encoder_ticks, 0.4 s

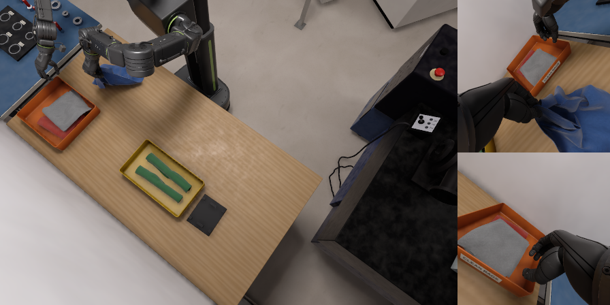R joints 117 47 -122 107 67 -46 67, 582 -166 962, 7 10 -99, 99 12 9, 24, tips 12 21 104, 17 58 105, 3 58 105, -11 58 102, -23 60 91. L joints 125 18 -111 115 91 -68 93, 428 -14 991, -21 1 -98, -98 5 21, 0, tips 13 -33 105, 18 -43 106, 3 -39 106, -11 -38 102, -24 -40 91. Torso joints 650. Base. Camera 509 888 2095, -20 -20 -96, -71 70 0
3379,2582,665,3268,2814,1526,2815,24,12,21,104,17,58,105,3,58,105,-11,58,102,-23,60,91,3473,2247,783,3356,3087,1269,3101,0,13,-33,105,18,-43,106,3,-39,106,-11,-38,102,-24,-40,91,650,0,0,2048

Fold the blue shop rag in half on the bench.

3379,2582,665,3268,2814,1526,2815,25,12,21,104,17,59,105,4,58,105,-10,58,102,-23,60,91,3473,2247,783,3356,3087,1270,3101,0,18,-71,80,15,-19,93,5,-27,98,-11,-38,102,-23,-41,91,650,0,0,2048
